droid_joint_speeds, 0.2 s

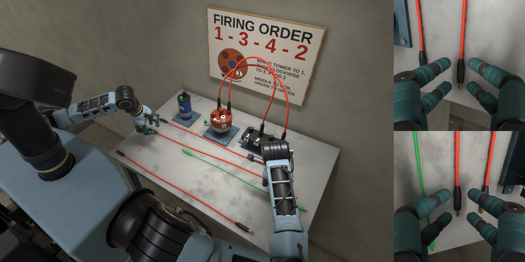R joints 27 54 -30 108 49 -86 27, 510 -311 47, 32 -2 -95, 94 8 32, 20, tips 18 -18 131, 19 18 131, -19 18 131, -19 -18 131. L joints 28 53 -38 120 48 -88 50, 469 233 48, 32 -4 -95, -95 -8 -31, 21, tips 18 19 131, 19 -19 131, -19 -19 131, -19 18 131. Torso joints 728. Base. Camera -7 -402 799, 54 44 -72, 57 -82 -7

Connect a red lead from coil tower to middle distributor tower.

[0.01, -0.01, -0.01, -0.01, -0.01, 0.00, 0.00, 0.82, 0.000, 0.000, 0.000, 0.000, 0.000, 0.000, 0.000, 0.000, 0.000, 0.000, 0.000, 0.000, 0.04, -0.04, -0.03, -0.05, -0.02, -0.05, -0.02, 0.81, 0.000, 0.000, 0.000, 0.000, 0.000, 0.000, 0.000, 0.000, 0.000, 0.000, 0.000, 0.000, 0.000, 0.000, 0.000, 0.00]
